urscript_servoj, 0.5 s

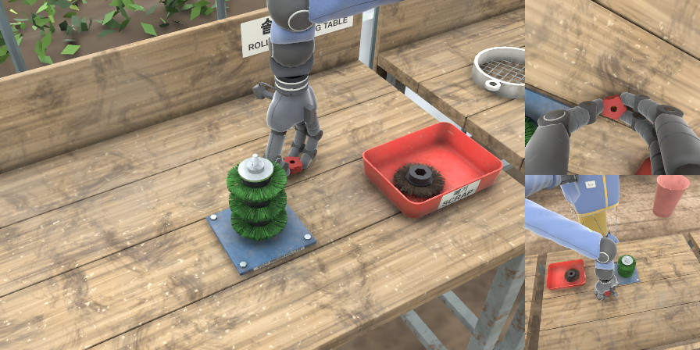R joints 115 33 -124 93 -69 19 -129, 841 -245 25, 1 0 -100, 11 -99 0, 22, tips 0 -24 176, 15 22 178, -15 21 178. Torso joints 540. Base. Camera 245 347 746, 56 -49 -67, -68 -73 -4
servoj([2.0048, 0.5755, -2.1618, 1.6257, -1.2063, 0.3301, -2.2471])
rq_move(217)
set_thumb([0.000, -0.024, 0.176])
set_index([0.015, 0.022, 0.178])
set_middle([-0.015, 0.021, 0.178])
set_torso([0.540])
set_base([0.000, 0.000, 0.0000])

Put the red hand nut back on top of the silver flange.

servoj([2.0870, 0.5683, -2.1594, 1.6248, -1.2511, 0.4025, -2.3192])
rq_move(242)
set_thumb([0.000, -0.011, 0.172])
set_index([0.015, 0.011, 0.174])
set_middle([-0.015, 0.012, 0.175])
set_base([0.000, 0.000, -0.0002])
